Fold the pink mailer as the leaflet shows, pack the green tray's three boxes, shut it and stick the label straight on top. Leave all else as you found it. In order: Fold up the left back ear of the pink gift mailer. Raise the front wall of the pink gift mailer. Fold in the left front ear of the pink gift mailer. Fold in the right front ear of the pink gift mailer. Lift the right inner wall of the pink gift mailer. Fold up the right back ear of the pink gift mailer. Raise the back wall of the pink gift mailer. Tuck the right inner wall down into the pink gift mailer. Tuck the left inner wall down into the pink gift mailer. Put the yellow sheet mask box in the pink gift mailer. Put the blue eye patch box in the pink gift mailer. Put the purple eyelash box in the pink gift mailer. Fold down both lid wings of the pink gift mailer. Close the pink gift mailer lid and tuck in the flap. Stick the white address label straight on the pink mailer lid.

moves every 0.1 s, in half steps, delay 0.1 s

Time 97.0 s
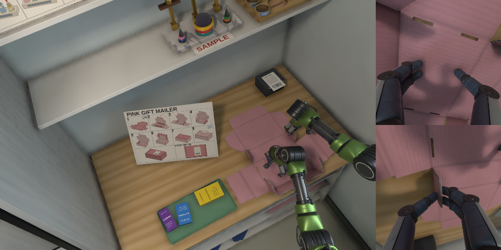C556 R577837454476597506412481457000t500492646i512509646m488509647e624769374 L552847412500600499442501582061t500540645i512462646m488462646e569804312

R504494489504504499500m500492497 Lt500500501
R507490481507506499500
R511486473510508499500
R516486466510506502500
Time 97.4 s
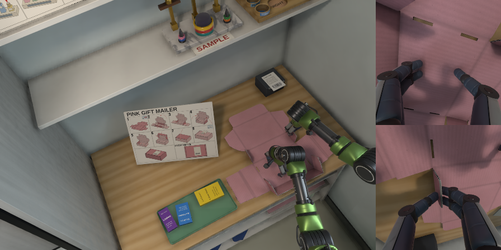C556 R577837453476597508411482458000t500493645i512509646m488509647e625774371 L552847412500600500442500582061t500539645i512462647m488462647e569804312

R519488461509504505500
R521490459506502511500 Lm500499501
R521494456506500516500
R521500456505498519500
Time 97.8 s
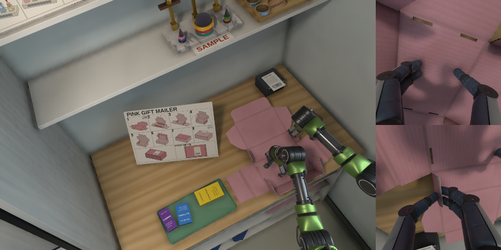C556 R580834448474595515410482459000t500493645i512509646m488509647e630787363 L552847412500600500443500582061t500539646i512461647m488460647e569804312

R522506458507496520500 Lm500501501
R521512459508496519500 Li500504500
R521516459510496518500
R518518462510498515500 Lt500501500m500502501
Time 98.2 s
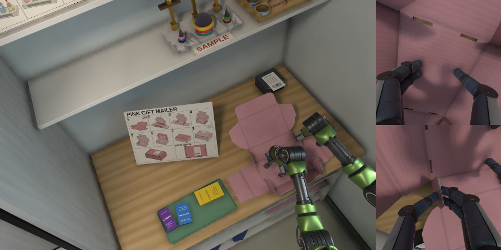C556 R583834441463591519414474457000t500494645i512509646m488509647e637798355 L552847412500600500443500582061t500539646i512461647m488461647e569804312

R514518470509498511500 Li500505501
R509514480506498508500
Lt500501500
Li500505500
